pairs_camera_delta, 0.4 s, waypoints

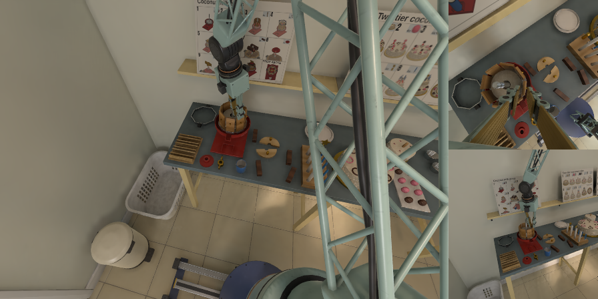R 66 -174 899, 18 48 86, 53 69 -50, 22. Base. Camera 844, 0 -59 -81

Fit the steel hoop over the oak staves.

position x=-73 y=-22 z=-8 rotation rx=+3.6 ry=+5.7 rz=-3.3 grip=+43 | base forward=+0 left=+0 turn_left=+0.0
